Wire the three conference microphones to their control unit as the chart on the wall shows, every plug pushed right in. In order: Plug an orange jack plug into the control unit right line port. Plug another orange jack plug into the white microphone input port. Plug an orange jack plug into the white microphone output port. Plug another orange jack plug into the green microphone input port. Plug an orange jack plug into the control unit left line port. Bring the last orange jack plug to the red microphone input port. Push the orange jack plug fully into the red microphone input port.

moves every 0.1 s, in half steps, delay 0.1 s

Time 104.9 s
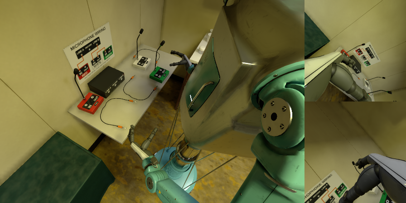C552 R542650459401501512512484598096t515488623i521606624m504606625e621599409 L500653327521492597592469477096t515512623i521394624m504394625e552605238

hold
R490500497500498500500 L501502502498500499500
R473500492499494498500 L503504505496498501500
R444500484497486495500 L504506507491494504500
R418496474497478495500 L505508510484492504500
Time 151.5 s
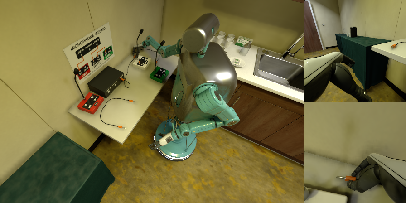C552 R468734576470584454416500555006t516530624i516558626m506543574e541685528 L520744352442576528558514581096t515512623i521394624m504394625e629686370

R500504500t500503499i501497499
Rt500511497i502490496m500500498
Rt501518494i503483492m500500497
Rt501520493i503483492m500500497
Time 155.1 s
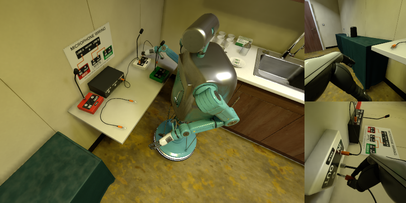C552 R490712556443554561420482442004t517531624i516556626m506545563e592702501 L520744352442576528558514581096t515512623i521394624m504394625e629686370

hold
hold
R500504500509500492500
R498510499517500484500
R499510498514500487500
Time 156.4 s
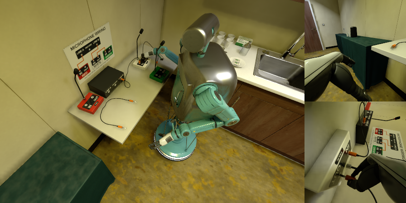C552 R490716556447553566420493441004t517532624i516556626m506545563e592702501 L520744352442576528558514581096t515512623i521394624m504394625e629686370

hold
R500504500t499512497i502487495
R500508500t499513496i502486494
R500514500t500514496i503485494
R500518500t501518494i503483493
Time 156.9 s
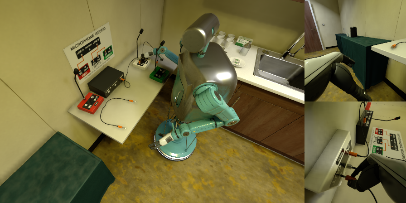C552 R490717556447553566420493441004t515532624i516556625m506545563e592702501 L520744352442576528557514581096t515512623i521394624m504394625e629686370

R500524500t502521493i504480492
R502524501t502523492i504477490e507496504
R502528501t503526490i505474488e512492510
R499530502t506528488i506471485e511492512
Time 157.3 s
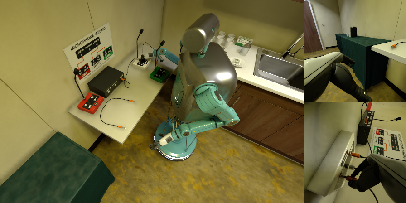C552 R490720555446552566420492441003t512533624i516556626m506545563e594701502 L521744352442576529558514581096t515512623i521394624m504394625e629686370

R499532502t507529488i506470484
R499528502
R499522502
R499522502
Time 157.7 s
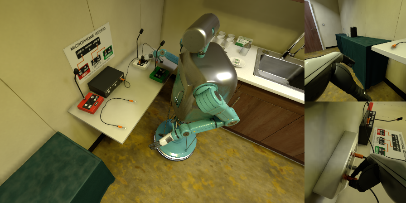C552 R490723555446552567420492441002t512533624i516556626m506545563e594700502 L521744352442576529557514581096t515512623i521394624m504394625e629686370

Rt508529487
Rt506529487
hold
hold
R499514502t504515496i503484494
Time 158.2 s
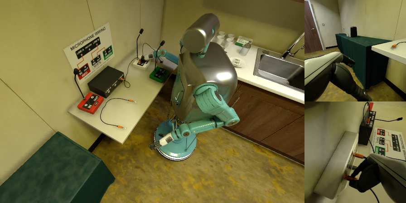C552 R490723555446552567420492441002t511533623i516556626m506545563e595700502 L521744352442576529557514581096t515512623i521394624m504394625e629686370

R499508502t501500500i500499500
R498502501t501499500i500501500
R498498501t501499500i500501500
R498494501t501498500i500501499
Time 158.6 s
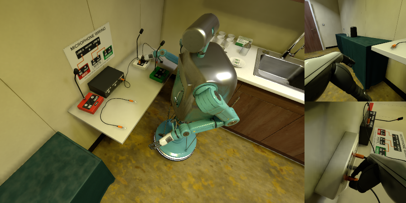C552 R490723555447553566420493441005t511531624i516558626m506545563e594700502 L520744352442576528557514581096t515512623i521394624m504394625e629686370

Rt501498500i500502500
R501496498t502492500i499511499m500498503
R506494493t502488500i499516499m500497505
R513492485t502491501i499512500m500500505
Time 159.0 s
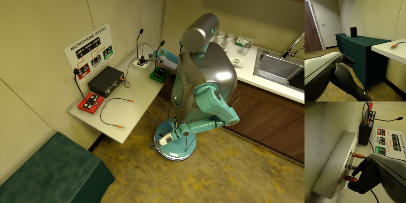C552 R490722555447553566420493441016t513524624i515567625m506543566e595700502 L520744352442576528558514581096t515512623i521394624m504394625e629686370

R517488478t502497500m500500506e525492493
R519486476t501500500m500501506e535484500
R519486476t501501500m500500505e536480504
R513492485
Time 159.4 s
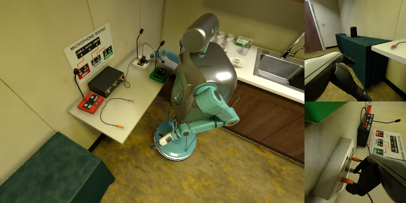C552 R494719550447553566420493441023t515520624i515573626m506543573e601698502 L520744352442576528558514581096t515512623i521394624m504394625e629686370

hold
hold
hold
R508492494496496501500 L490492499
R520480489489490501500 L475482499e491514474
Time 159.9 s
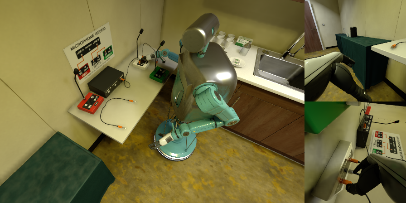C552 R495719549447553566420493441023t515520624i515573626m506543574e603696502 L520744352442576528557514581096t515512623i521394624m504394625e629686369

R542468483481484501500 L457468498e481524451
R560460474473480500500 L441456495e467536434
R574454467469476499500 L426446495e447546416
R582452461469474499500 L418440495e427548402
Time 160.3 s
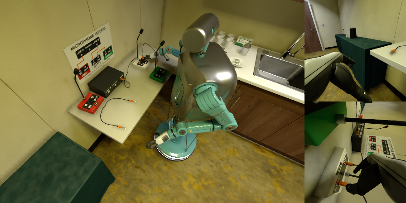C552 R505712544440562550427483434023t515520624i515573626m506543574e616684508 L510736352442576528557514581096t515512623i521394624m504394625e623693356

R587454459471474500500 L414436494e411546413
R590458457471476498500 L414436494e402544444
R587466452470474497500 L414436496e397544474
R579476442470474497500 L414436496e393540496
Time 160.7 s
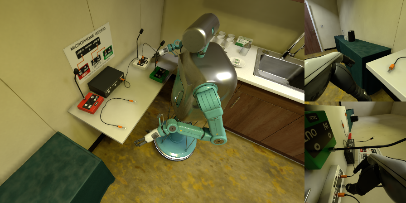C552 R523703535434571525439469427023t515520624i515573626m506543574e627674503 L492723350442576528557514581096t515512623i521394624m504394625e603703343

R569486428470474495500 L414438496e390532499
R556494414471474494500 L418438495
R541504408471474494500 L428446496
R532510405469474491500 L443456496
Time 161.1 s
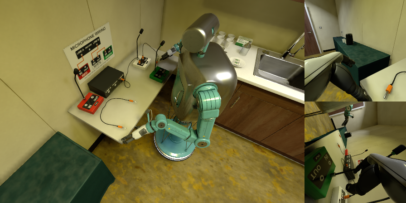C552 R537701518435576497452456425023t515520624i515573626m506543574e632670496 L475710349442576528557514581096t515512623i521394624m504394625e580708342

R522512417469474491500 L459470496
R517510434472474490500 L475482499
R511508455478480491500 L488492499
R508504473485486494500
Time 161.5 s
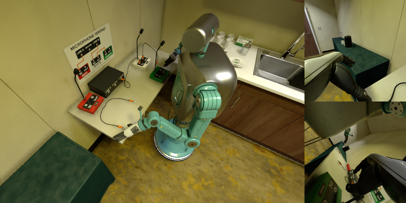C552 R542703502443577471461444427023t515520624i515573626m506543574e632669496 L467704348442576529558513581096t515512623i521394624m504394625e572708342

R504502487
R501502496496498499500
hold
R500500500
